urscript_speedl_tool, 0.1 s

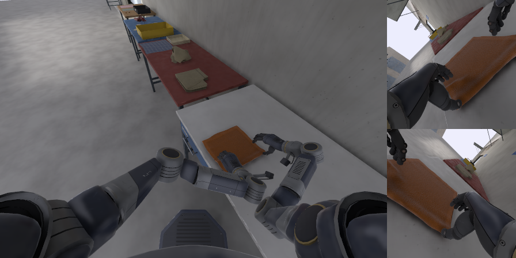R 375 640 374, -14 97 21, -54 -26 80, 66, tips 15 7 124, 21 87 125, 4 87 125, -12 88 121, -28 90 109. L 179 641 273, -6 96 26, 22 26 -94, 65, tips 15 -6 124, 21 -87 125, 4 -87 125, -13 -87 121, -27 -90 109. Base. Head 0 52. Camera 1483, 0 78 62, 100 0 0

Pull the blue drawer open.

speedl(in_tool([0.002, 0.047, -0.109, 0.22, 0.09, 0.03]), a=5) # right
rq_move(80) # right
set_thumb([0.000, 0.000, 0.000]) # right
set_index([0.000, 0.000, 0.000]) # right
set_middle([0.000, 0.000, 0.000]) # right
set_ring([0.000, 0.000, 0.000]) # right
set_little([0.000, 0.000, 0.000]) # right
speedl(in_tool([-0.010, -0.052, -0.102, -0.25, 0.00, 0.01]), a=5) # left
rq_move(81) # left
set_thumb([0.000, 0.000, 0.000]) # left
set_index([0.000, 0.000, 0.000]) # left
set_middle([0.000, 0.000, 0.000]) # left
set_ring([0.000, 0.000, 0.000]) # left
set_little([0.000, 0.000, 0.000]) # left
set_base([0.000, 0.000, 0.00])
set_head([0.00, 0.00])
